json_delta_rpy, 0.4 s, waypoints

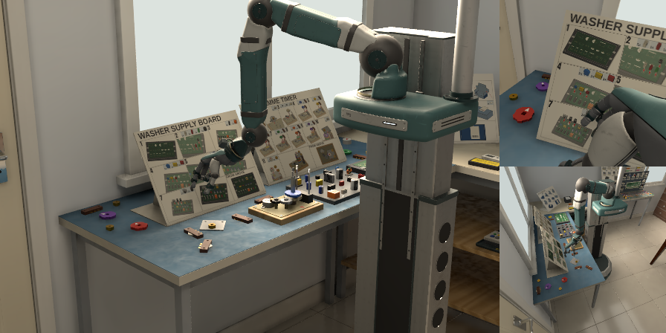R 316 -450 895, 51 -8 -86, -15 -99 0, 39, tips 15 10 124, 15 83 125, 6 44 74. Base. Camera 1647 1152 1625, -66 -69 -31, -72 69 -1

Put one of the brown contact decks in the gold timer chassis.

{"arm": {"position": {"x": -1.1, "y": 0.2, "z": 0.4}, "rotation": {"roll": 0.0, "pitch": -0.1, "yaw": 0.0}, "thumb": {"thumb_x": -0.1, "thumb_y": -0.2, "thumb_z": 0.0}, "middle": {"middle_x": 0.0, "middle_y": 0.1, "middle_z": -0.1}}, "base": {"forward": 47.0, "left": 0.0, "turn_left": 0.2}}
